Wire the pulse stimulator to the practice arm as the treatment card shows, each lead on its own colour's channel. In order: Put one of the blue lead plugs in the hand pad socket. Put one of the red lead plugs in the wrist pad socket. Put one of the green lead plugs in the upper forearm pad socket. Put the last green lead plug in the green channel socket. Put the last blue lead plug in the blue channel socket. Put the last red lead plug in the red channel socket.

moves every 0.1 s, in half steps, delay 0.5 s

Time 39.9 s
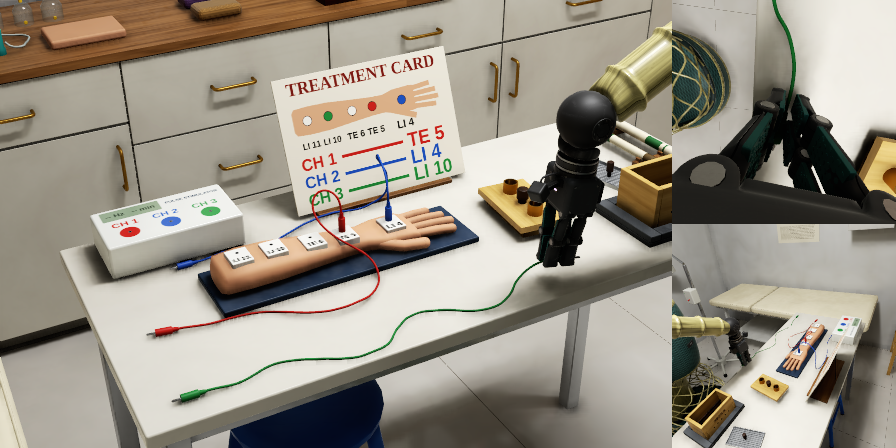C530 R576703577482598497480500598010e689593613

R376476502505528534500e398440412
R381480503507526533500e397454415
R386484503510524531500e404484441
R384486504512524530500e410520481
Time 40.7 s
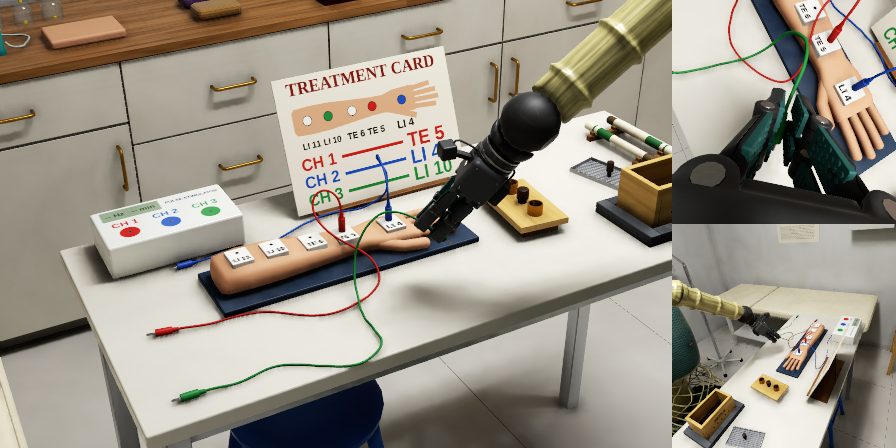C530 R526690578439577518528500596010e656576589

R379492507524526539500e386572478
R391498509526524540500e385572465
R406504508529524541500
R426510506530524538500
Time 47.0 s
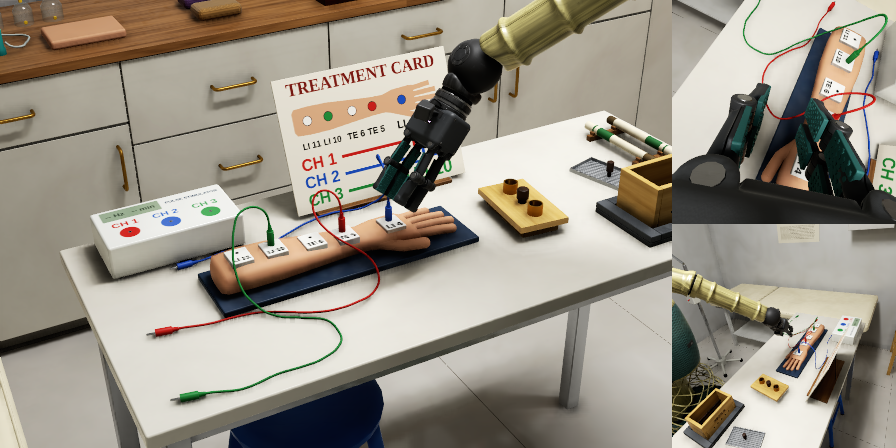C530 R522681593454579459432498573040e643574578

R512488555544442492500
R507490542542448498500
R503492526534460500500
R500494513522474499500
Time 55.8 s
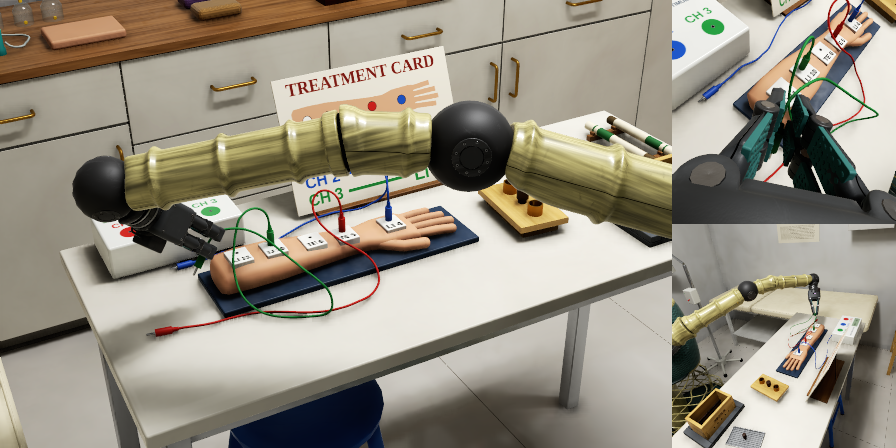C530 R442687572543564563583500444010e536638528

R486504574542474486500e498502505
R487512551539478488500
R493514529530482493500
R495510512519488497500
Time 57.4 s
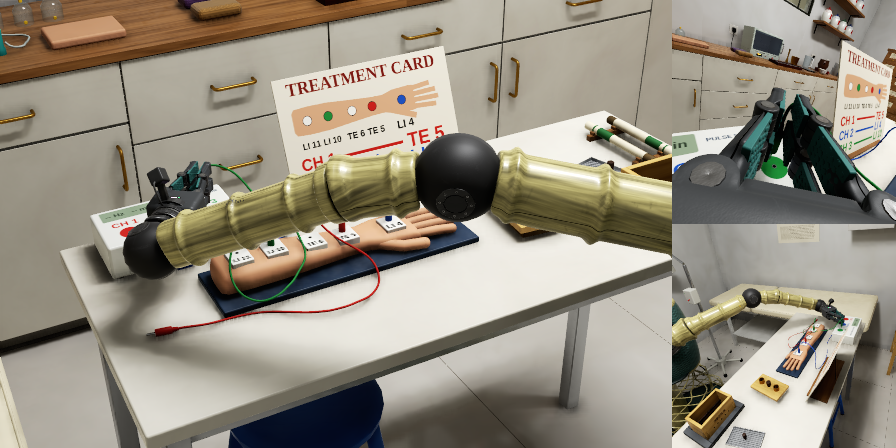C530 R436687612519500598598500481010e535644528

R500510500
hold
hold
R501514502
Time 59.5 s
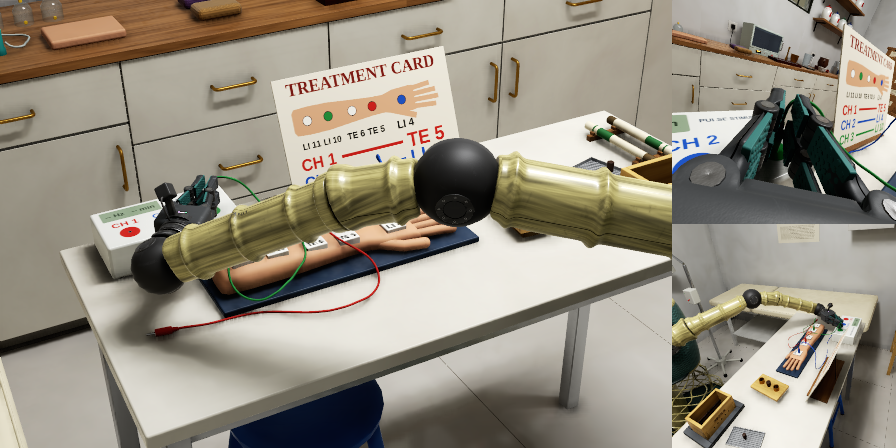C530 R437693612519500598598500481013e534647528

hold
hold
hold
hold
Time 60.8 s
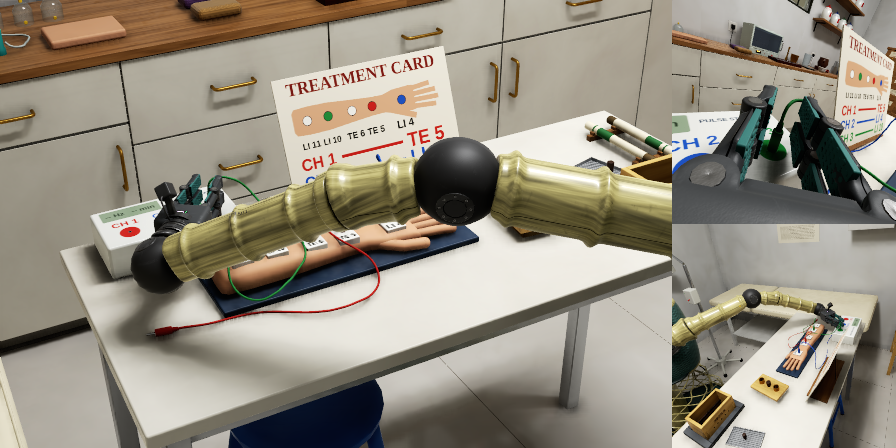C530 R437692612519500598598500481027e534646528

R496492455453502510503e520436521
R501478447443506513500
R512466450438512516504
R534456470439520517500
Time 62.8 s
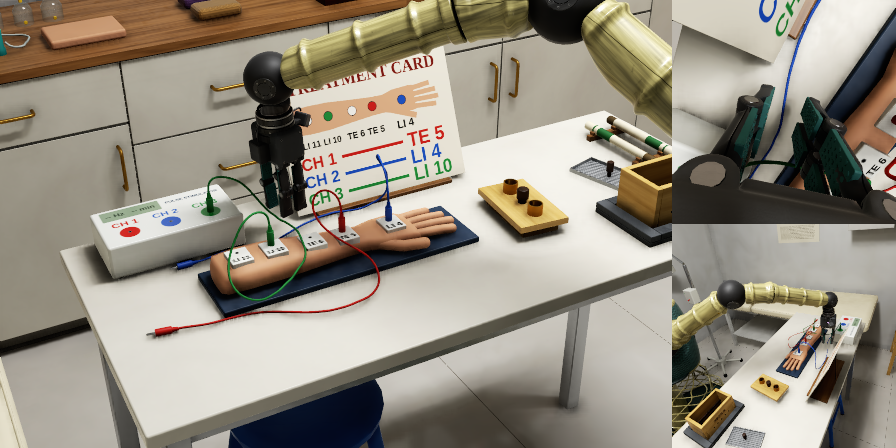C530 R471703621502600502560500420032e582609595

R500522496500492500489
R498534496500488500500
R499538498500486500500
R502536499e498520513
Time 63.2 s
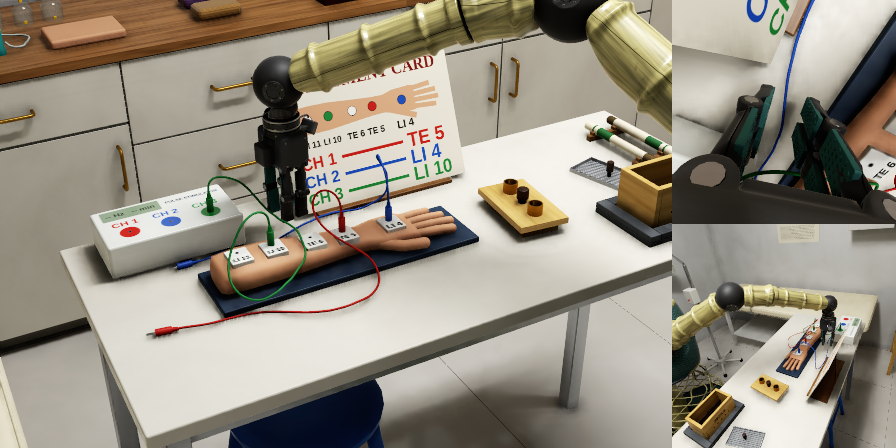C530 R471704621500600500558500419032e583610596

R502526499
R502516499
R501510497
hold
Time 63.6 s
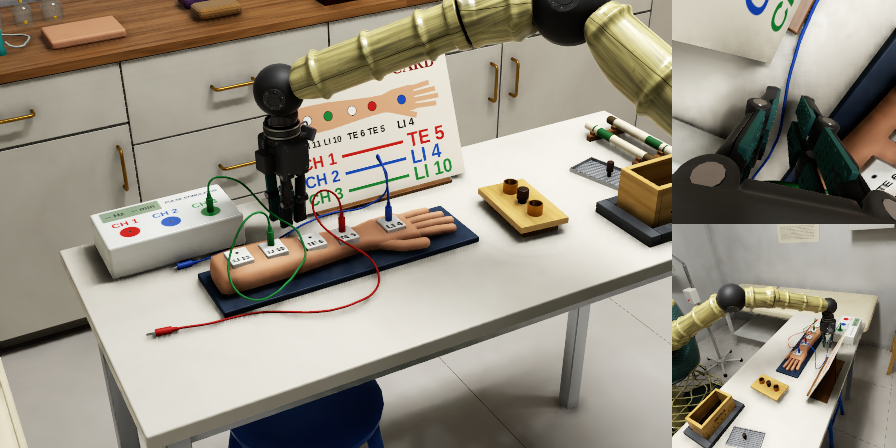C530 R471710621500600500564500423021e581613597

R501504497500498500480
hold
R500504500500500500500
R500502500
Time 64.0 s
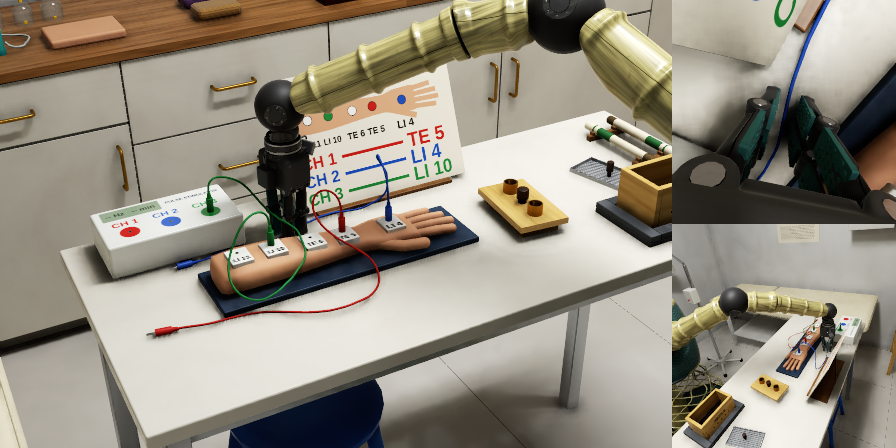C530 R471715621500600500565500424021e581615598

hold
R501502502
hold
hold
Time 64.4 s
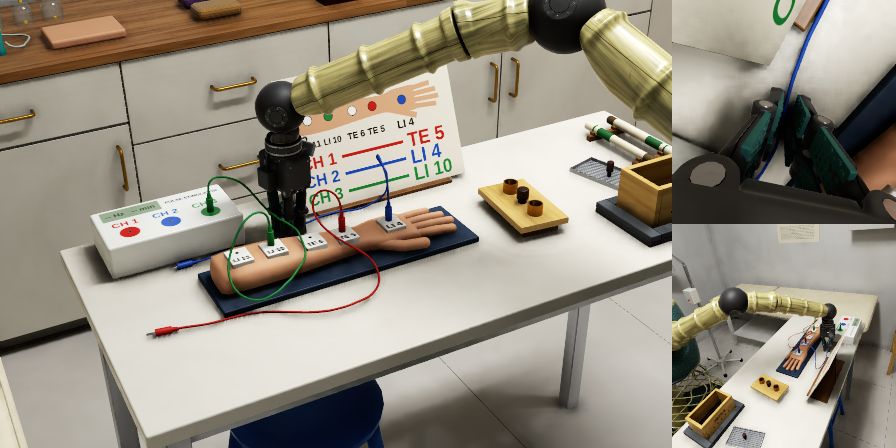C530 R471716621500600500566500425003e581615598

hold
R502498499
R506494499500502500500
R517490502500508500500
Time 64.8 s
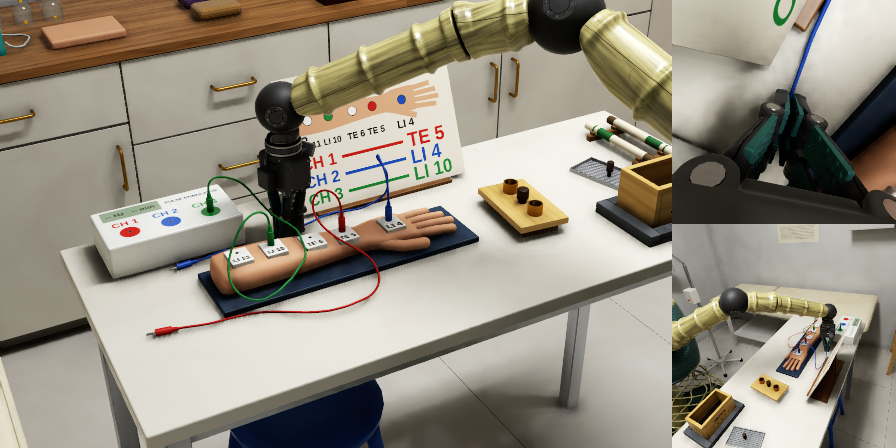C530 R471716621500600500566500425003e581615598

R529486503500514500500
R541488500500520500500
R551494502500524500500
R555494509500522500500
R558494514499518498500
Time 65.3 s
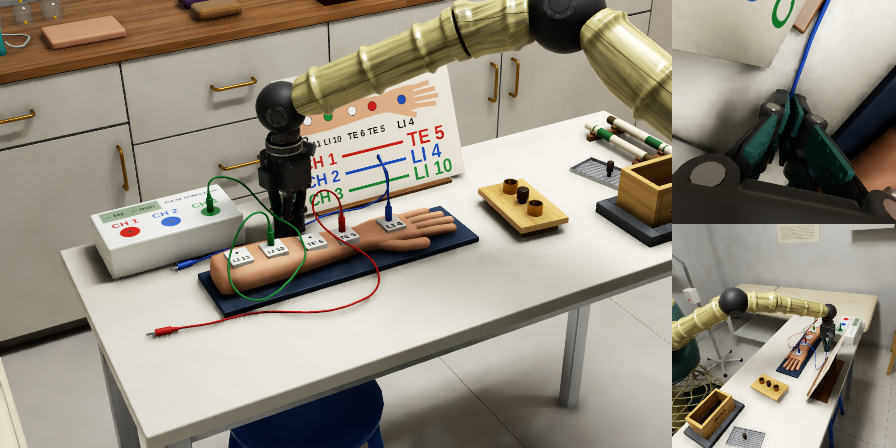C530 R472715621500600500565500424003e583613599

R559498520499514498500
R558498523502508499500e547486524
R557498526502506499500e550488525
R557498526499506498500
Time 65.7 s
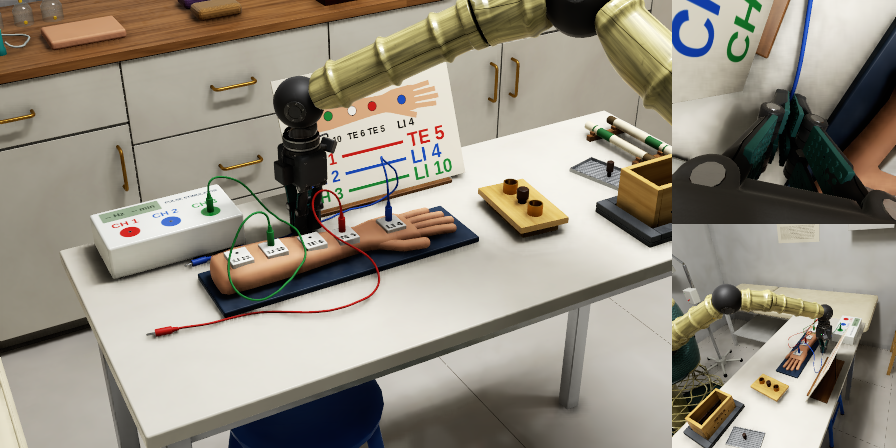C530 R481713622499600500552500415003e591607601

R556500524499506498500
R552500524
R545502521500502500500
R538504516
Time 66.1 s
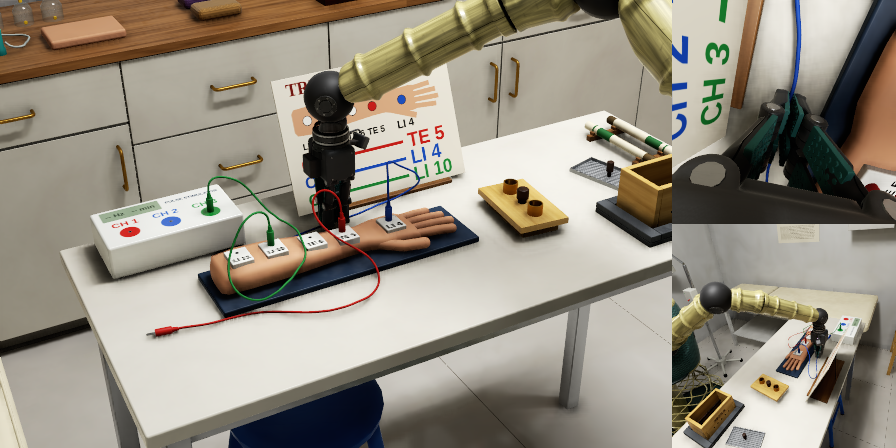C530 R494713627499600500544501410003e602603606

R525502512
R515500506
hold
hold
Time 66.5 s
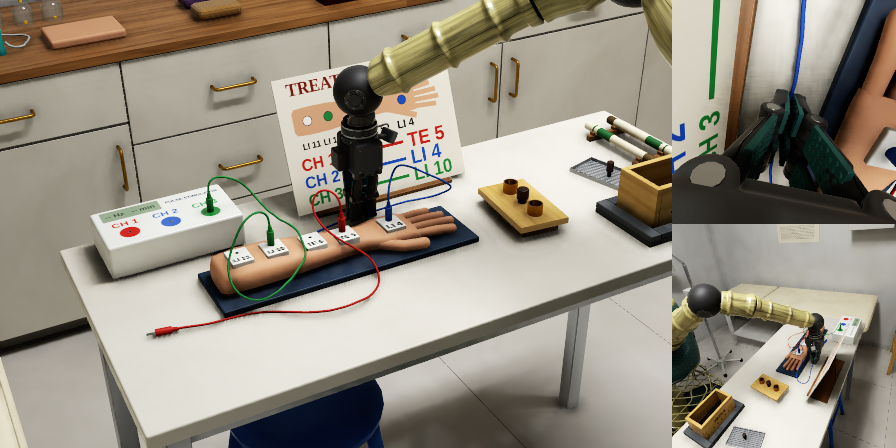C530 R506713632500600500541500409003e612601610

hold
hold
R502498499
R499498498
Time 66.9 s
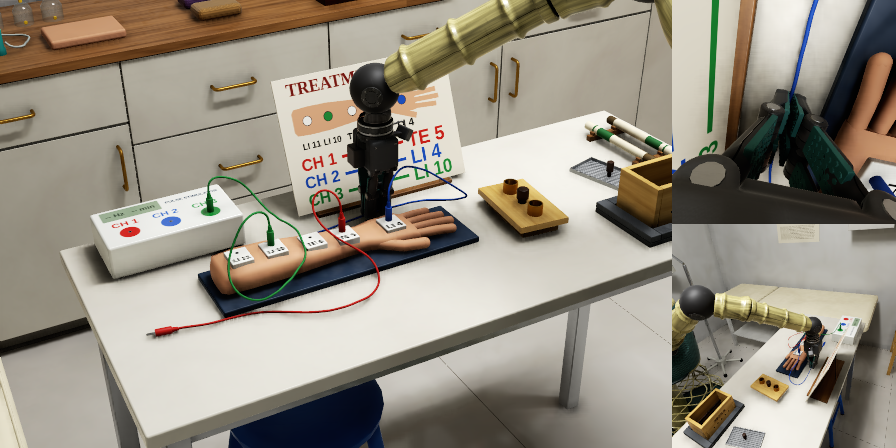C530 R511714635500600500541500409003e615600611

R499498498500500500515
hold
hold
hold
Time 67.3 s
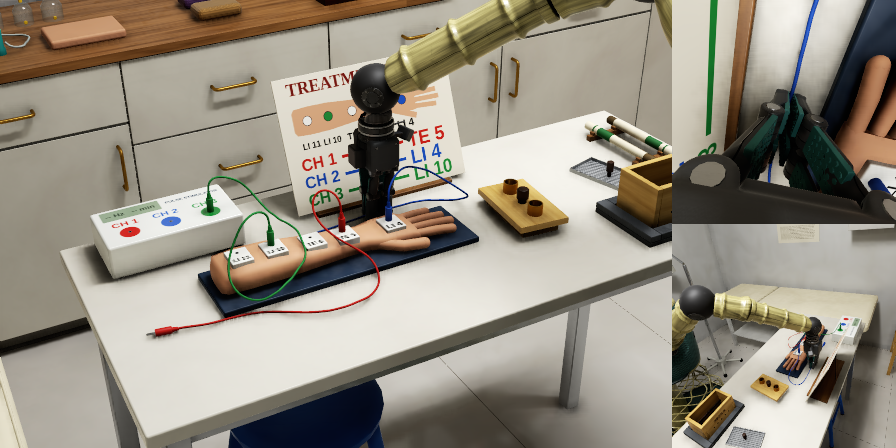C530 R511714635500600500541500409003e615600611

R499496498
R498490496
R492478493500500500508
R480468488500496500500
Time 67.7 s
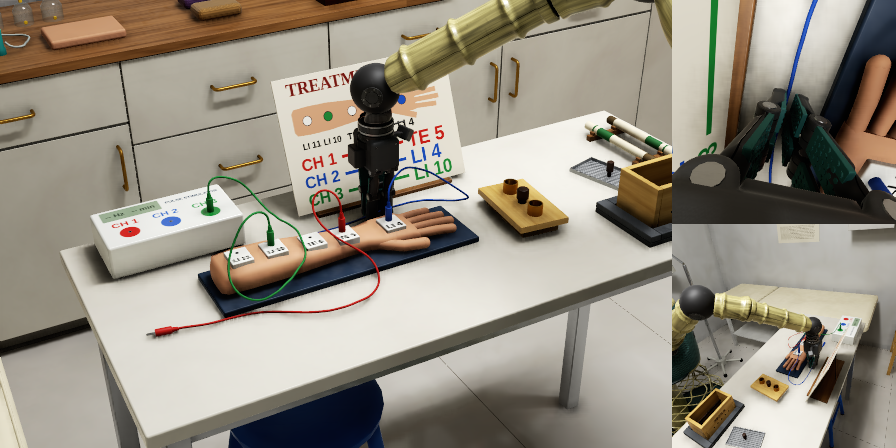C530 R511714635500600500541500409018e615600611

R463466479500494500512
R451468472502492499500
R438474466502492499500e455504479
R428482460500494500500
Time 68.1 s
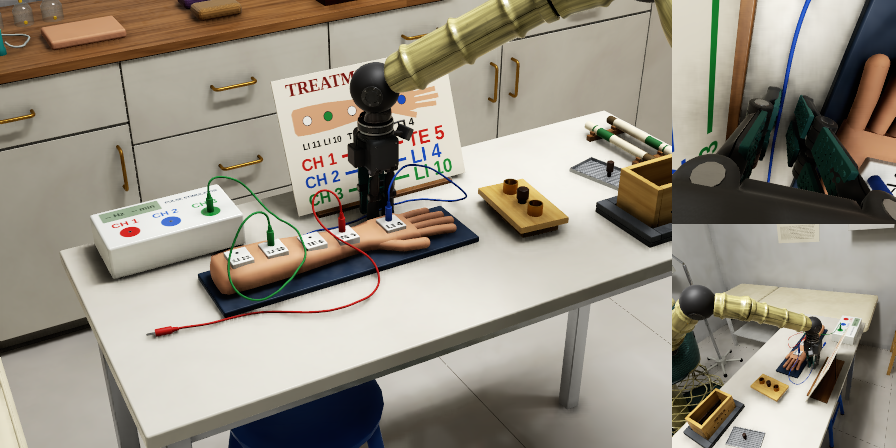C530 R510713634500600500541500409018e614599610

R425492459
R422496458
R425498459
R433498461
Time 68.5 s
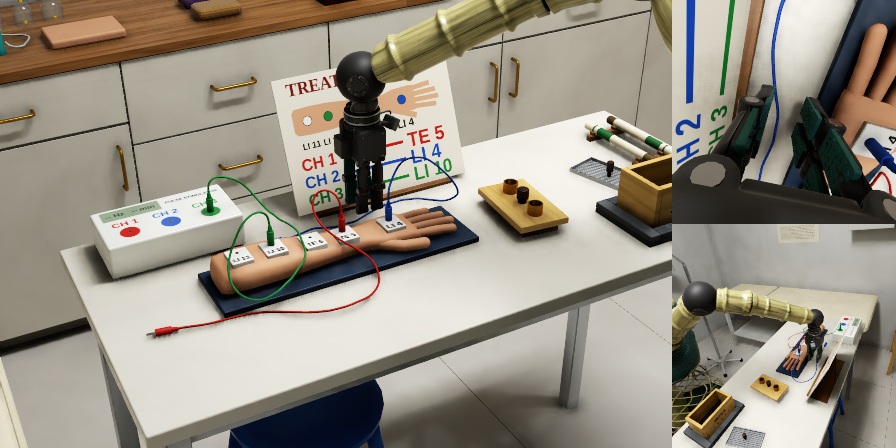C530 R502706630500600500545500411031e607599606

R447500470
R466498480
R483498489501498502500
hold
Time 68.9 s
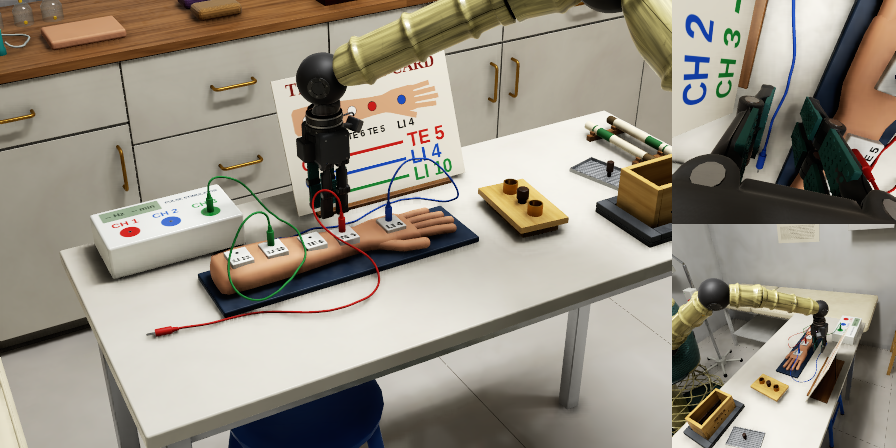C530 R485704621501600500547499411031e592602599

hold
hold
hold
hold
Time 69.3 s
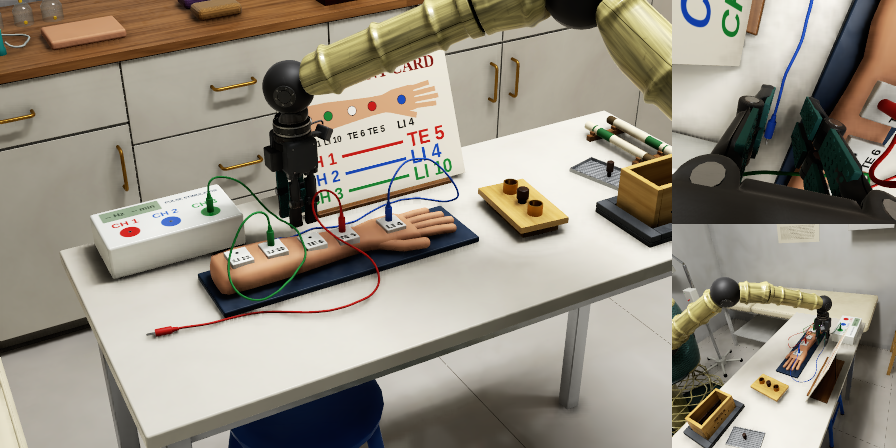C530 R475704615501600500547500412031e585604594

R504498503
hold
hold
hold
R496510497
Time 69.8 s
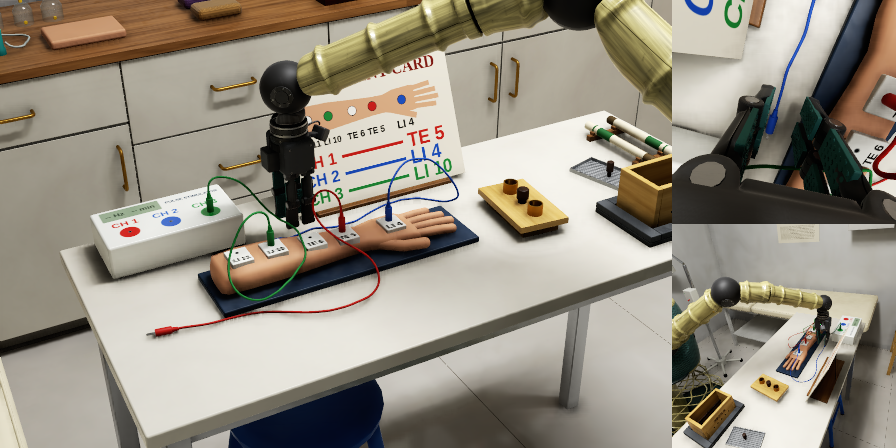C530 R474704615500600500547500412031e585604594

R493522499500502500494
R488534502
R487538500
R493534499
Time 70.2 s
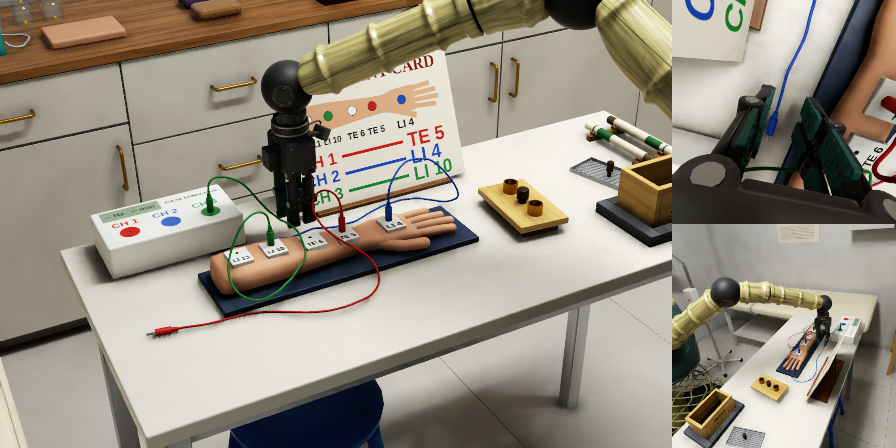C530 R475704616500600500547500412031e585604595

R497526499e495518507
R499516498
R499512498
hold
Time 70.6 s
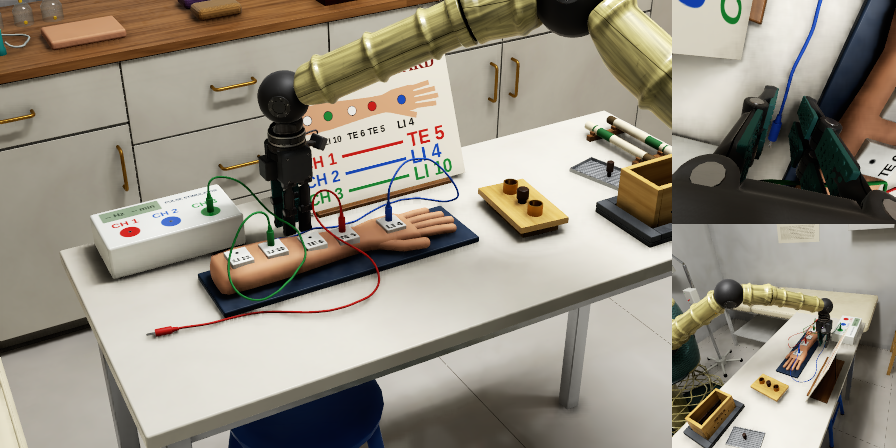C530 R472711616500600500547500411025e582608594

R501504497500498500475
hold
R499504498500500500500
hold
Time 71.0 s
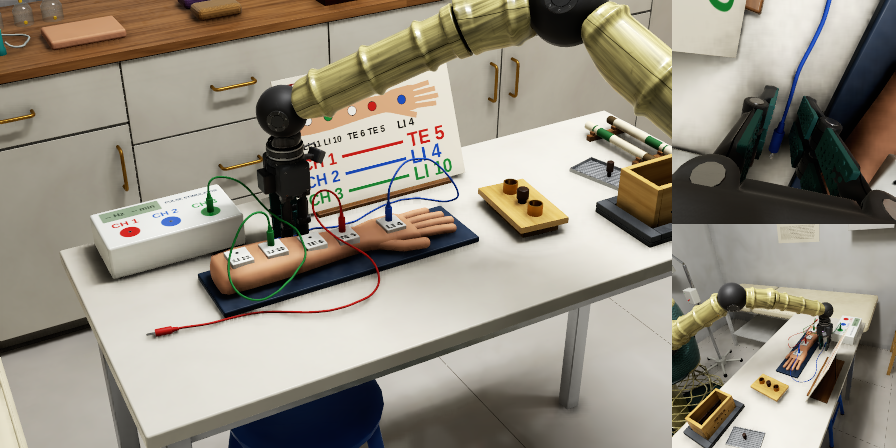C530 R472715616500600500546500411025e581611595

hold
hold
hold
hold
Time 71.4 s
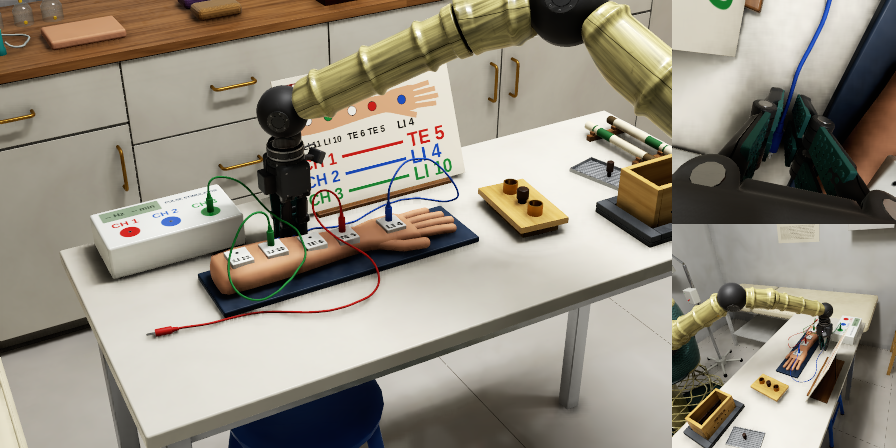C530 R472715616500600500547500412011e581611595

R505496502502500499500
R513486507503498496500
R523464513504492491500
R526442515510484485500
R519422515519476476500
R510408510523470467500
R491398505530466463500
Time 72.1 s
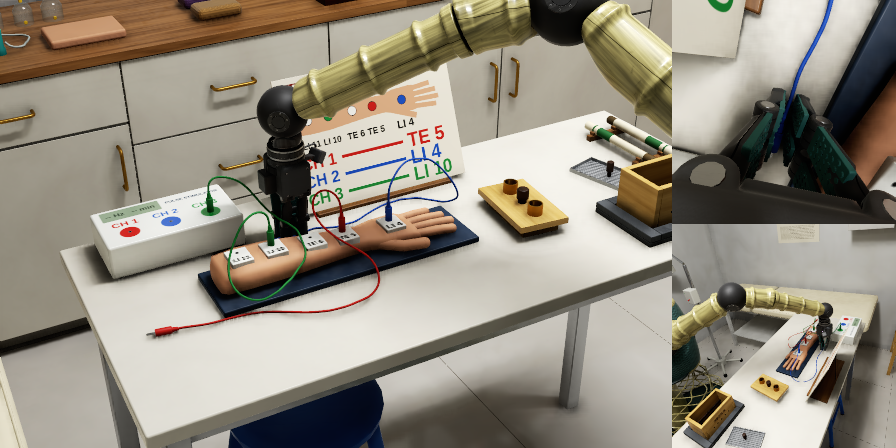C530 R473714616501600501548500412010e582610595

R475396500534462463500
R459396491538462466500e436496407
R447398486540462469500e437502405
R434404484541460471500
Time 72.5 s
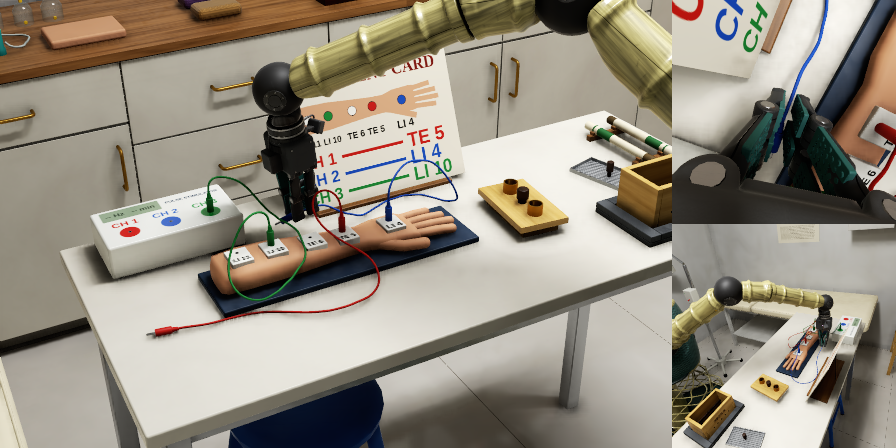C530 R477699620516598513562501421010e579604588

R421414477543460474500
R411430471545462478500
R405446468549462480500
R399472466550460484500
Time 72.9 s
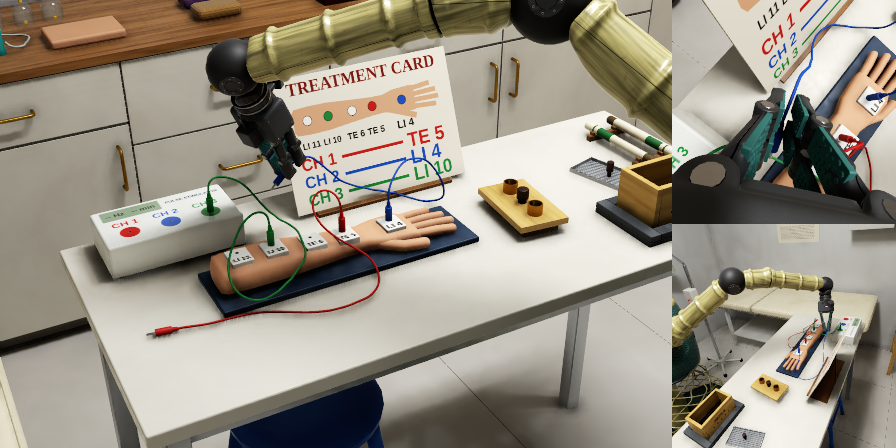C530 R470677619531584544581501442010e566602568

R398498464551460488500
R402528467548462492500e456560433
R410554469547462495500e459562442
R427574474544466497500e464564447
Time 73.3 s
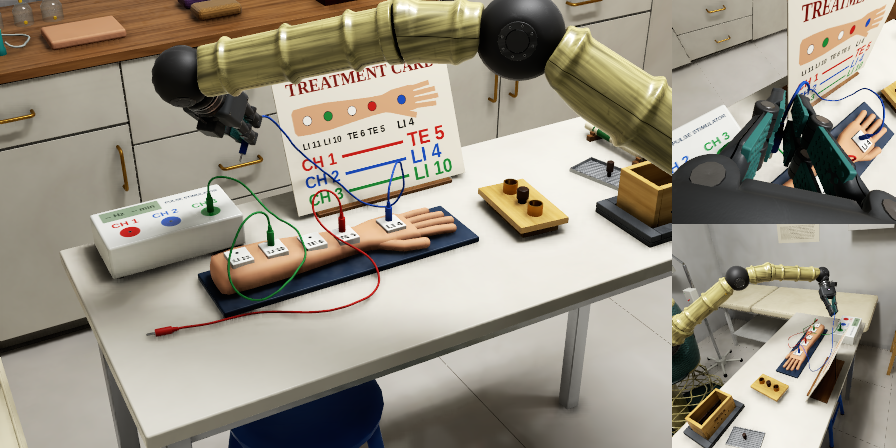C530 R451662614526559576594500467010e553609547

R444582476538470500500e470562453
R461574483530476502500e476554465
R475562488522482502500
R487542493514488501500
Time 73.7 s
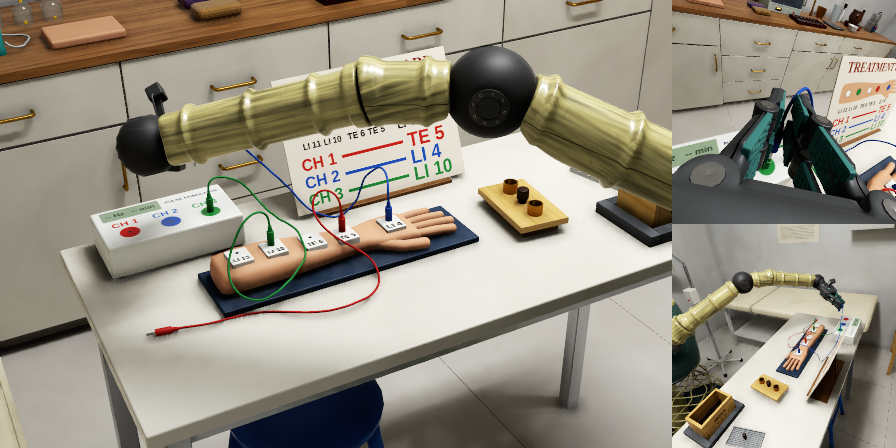C530 R431667607506527596600500494010e542622532

R495522496508492502500
R499508498
R503502501500500500500
hold
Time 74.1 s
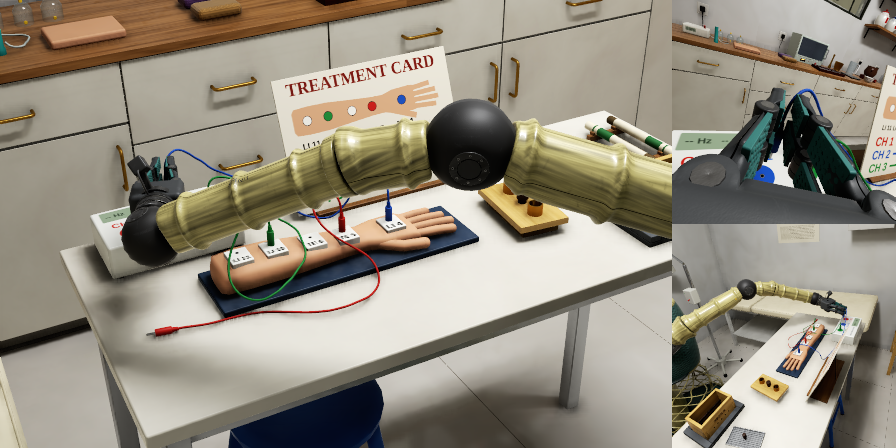C530 R421682604488504599599500512010e537634524

hold
hold
hold
R499500498
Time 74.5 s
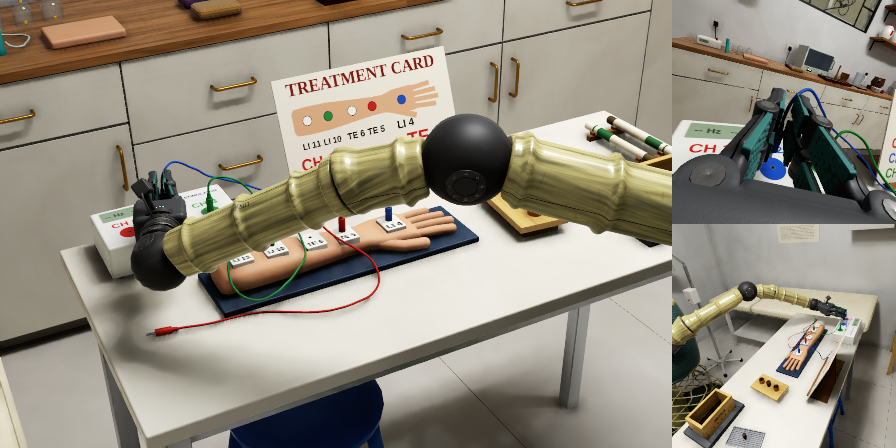C530 R421686604485500599599500515010e536636523

R498500496
hold
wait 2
R506506499
R513514502
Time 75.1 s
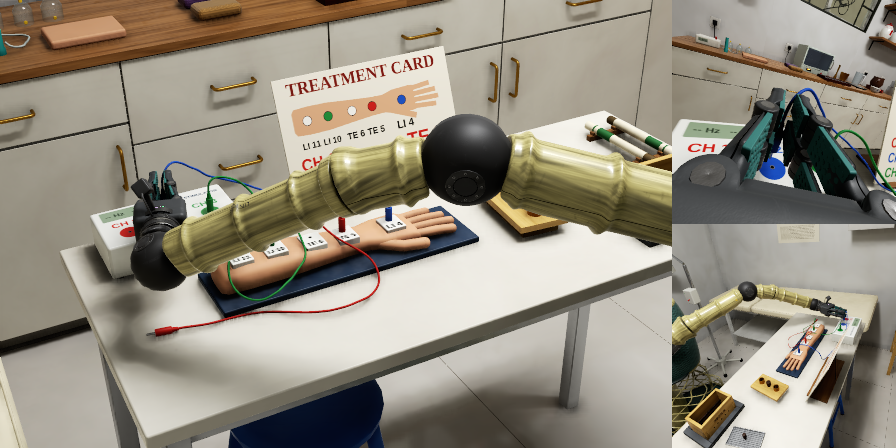C530 R420686603485500599599500515010e536636523

R510516501
R503514501
R500514500
R500514500
hold
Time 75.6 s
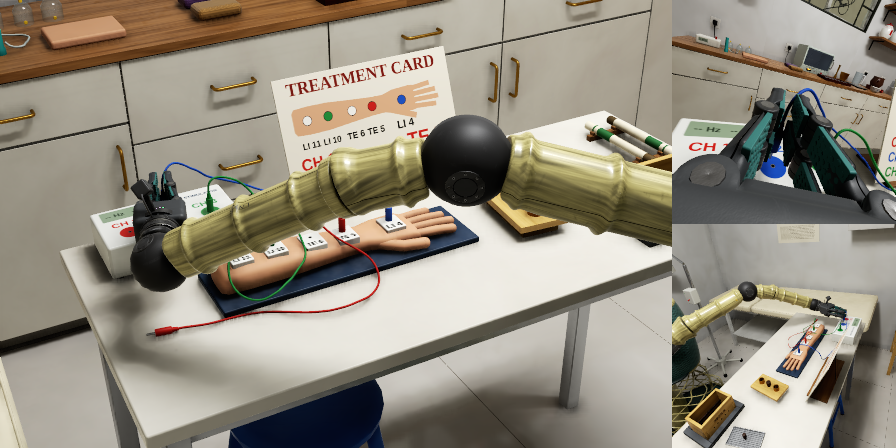C530 R421687603485500599599500515010e536636523

R500514500499500498500
R502514504
hold
R501512502
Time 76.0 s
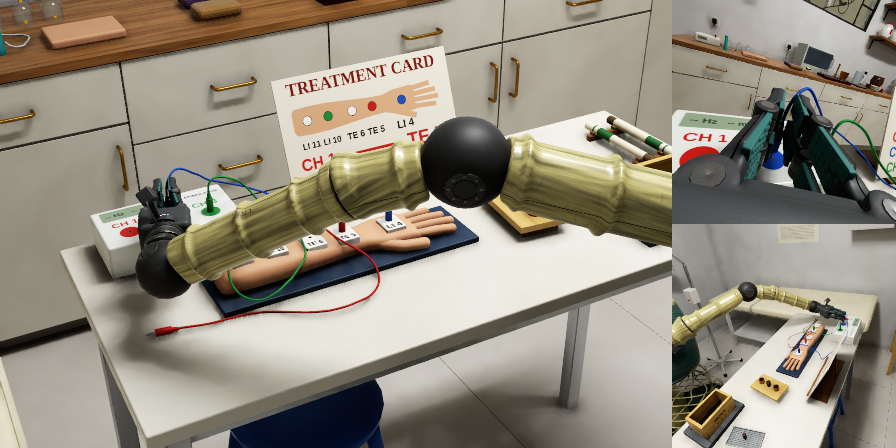C530 R422689604485500599599501515010e536637522

R498506501
R496500500
R494494501
R496488500
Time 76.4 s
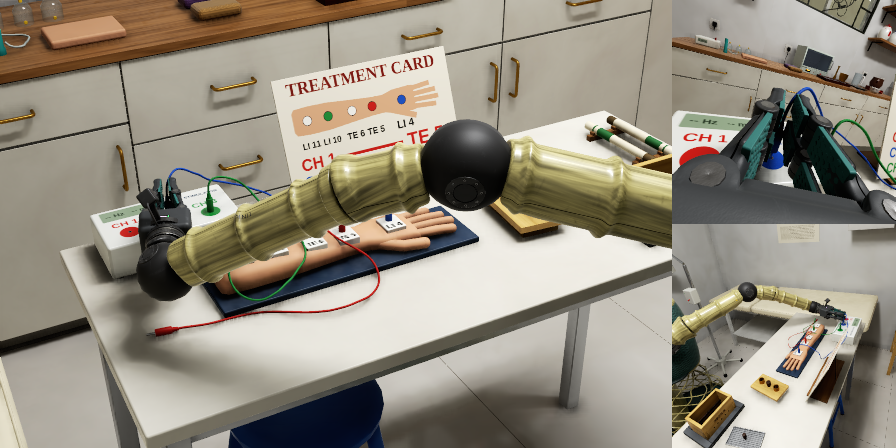C530 R422689604485499599599501515010e536637522

R496488497
hold
hold
hold
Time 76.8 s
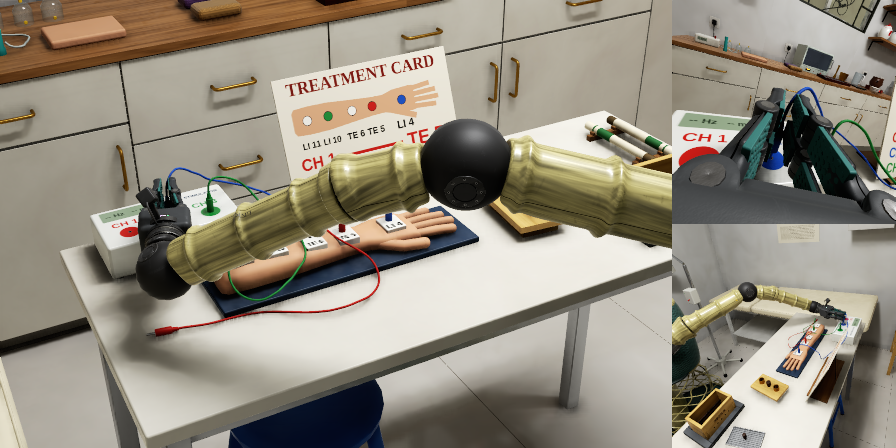C530 R422689604485500599599500515010e536637522

hold
hold
R502498499
hold
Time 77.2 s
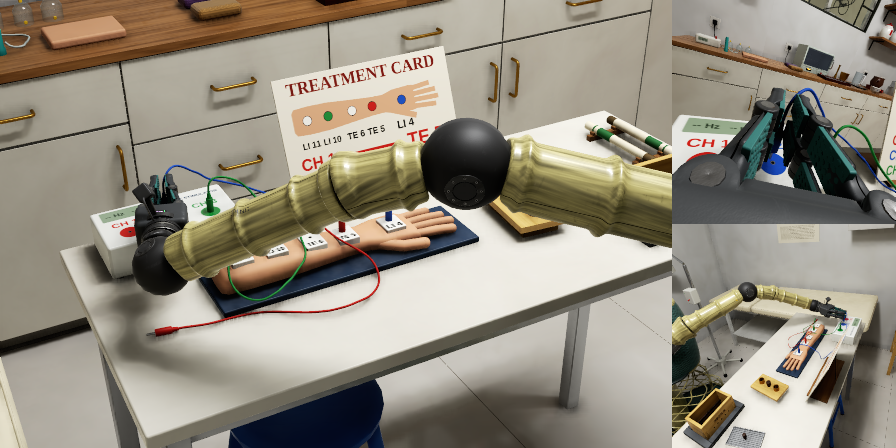C530 R421688604485500599599500515010e536637522

hold
hold
R505500502
R509502504
R506506503
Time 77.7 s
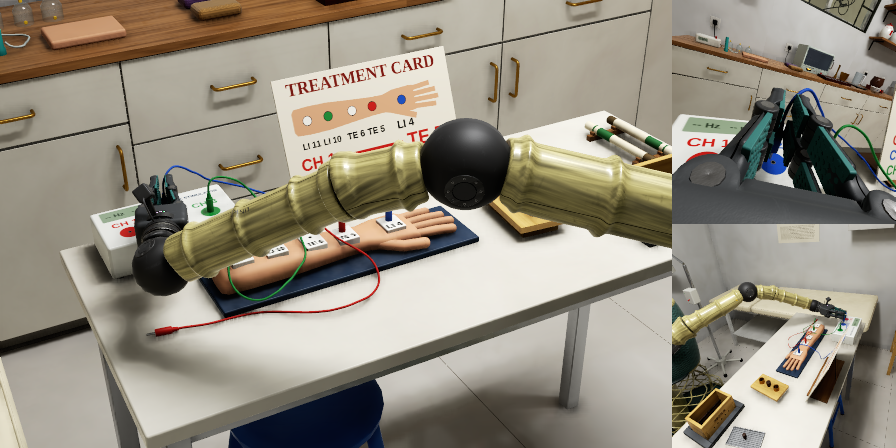C530 R421688604485500599599500515010e536637522

R503512501
R500516500
R502514499
R502508499
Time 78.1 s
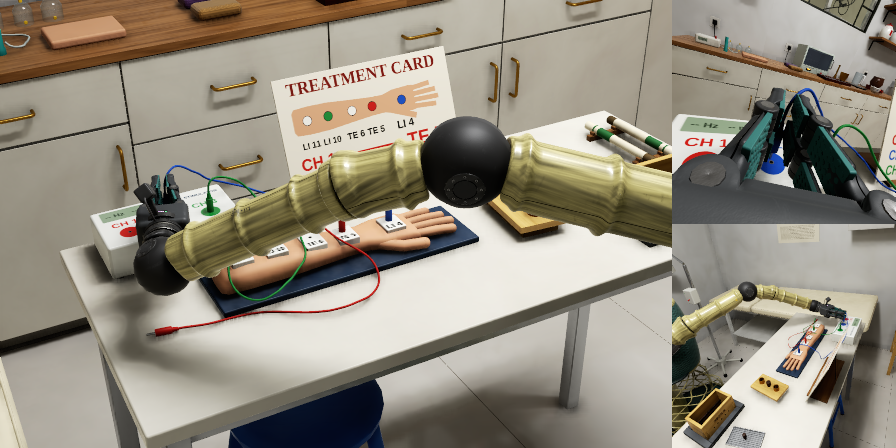C530 R422688604485500599599500515010e536636522

hold
R501506502
hold
R501506502
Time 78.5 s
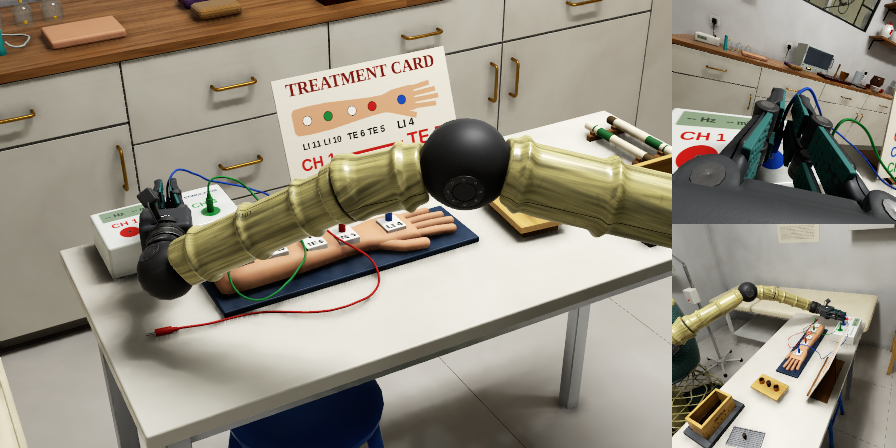C530 R422690604485500599599500515010e536637522

R501514502
R501520502e499510510
R501524502
R501526502
R501528502
hold
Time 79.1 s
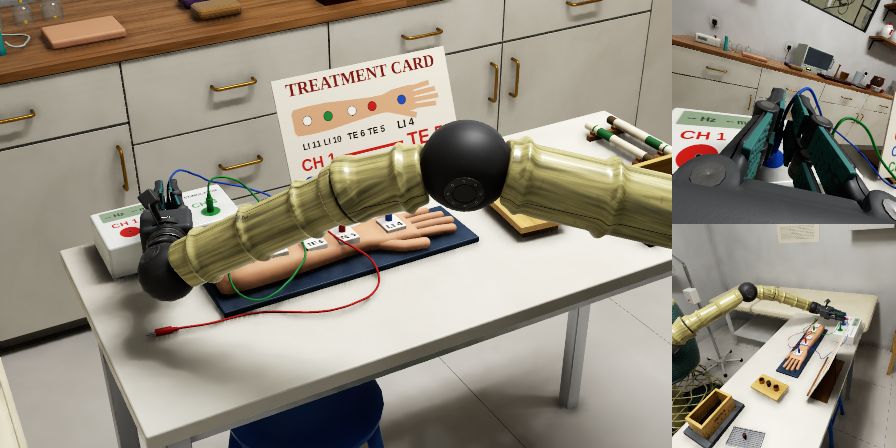C530 R422691604485500599599501515010e536638522

hold
hold
R501510502
R502498504
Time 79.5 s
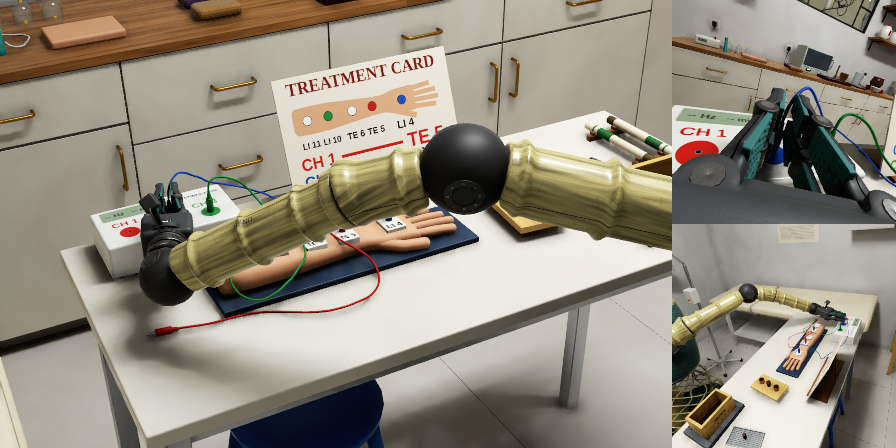C530 R422692604485498599599501515011e535640523

R500494500
R500494500497500499516
R501496502
R500496500
hold
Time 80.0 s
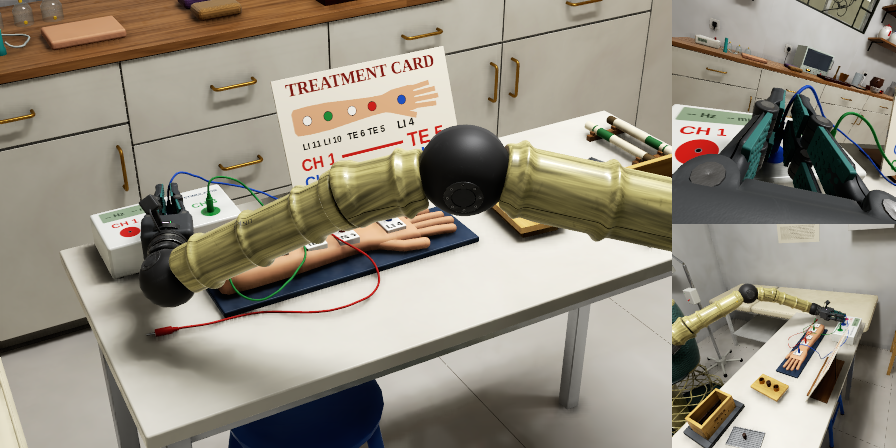C530 R422692604485499599599501515010e536638523

hold
hold
hold
R502504499502500499493
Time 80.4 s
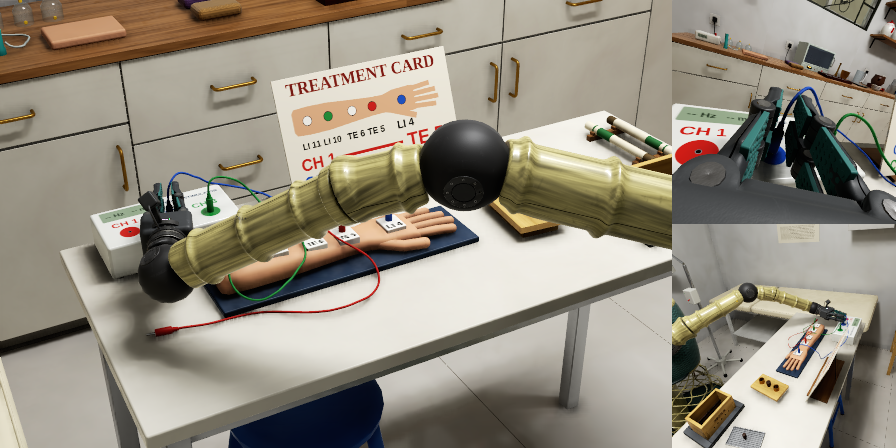C530 R422691605485500599599500515027e536638523

R502510499502500499473
R500508500500500500500
hold
hold
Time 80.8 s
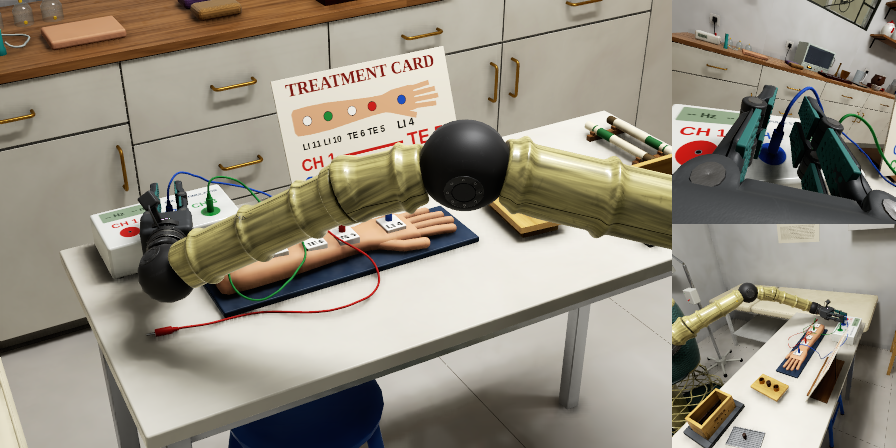C530 R422692604485501599599500515027e536638523

hold
R501502502
hold
hold
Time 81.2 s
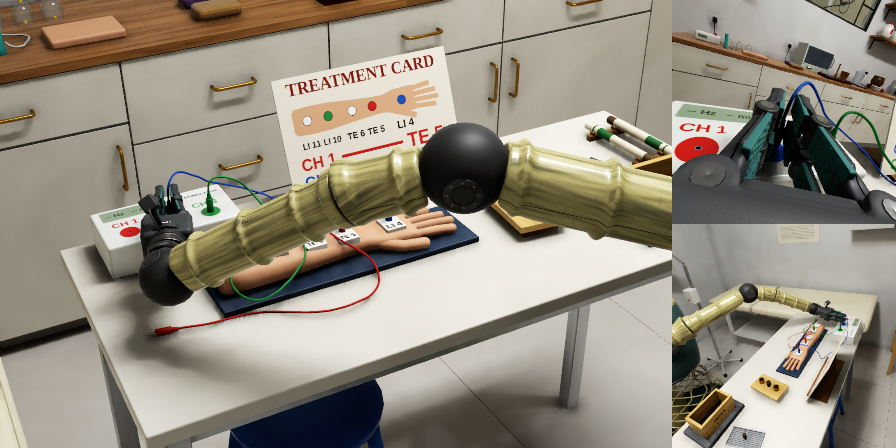C530 R422693604485500599599500515010e535639523

R501512502
R501520502
R501530502
R501538502
R501536502
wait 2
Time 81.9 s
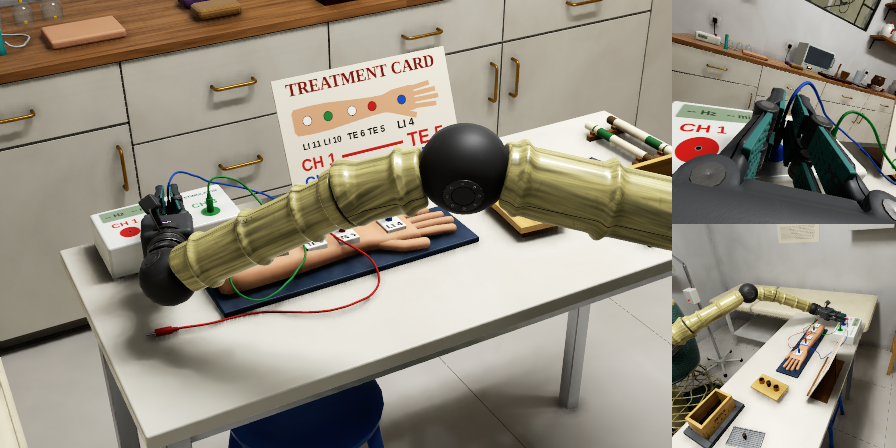C530 R422693604485499599599501515010e535639523

hold
R501510502
R501498502
R501496502
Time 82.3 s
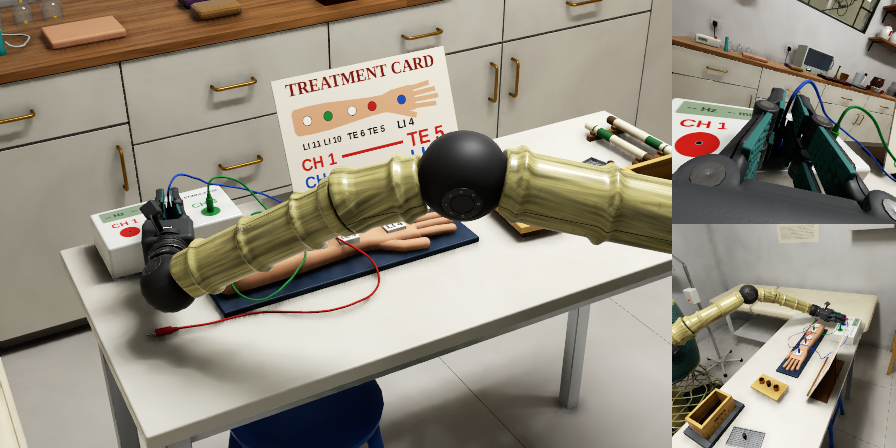C530 R422694604485498599599501515010e535641522

R502494499497500499516
R502496499500500500500
hold
R499500498
hold
